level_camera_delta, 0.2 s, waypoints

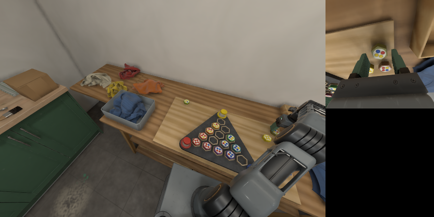R 702 581 325, -1 100 -1, 92 0 -40, 56. Base. Camera 635, 0 76 65, 100 0 0

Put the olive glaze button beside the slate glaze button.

R500501501500500500500 B500500500
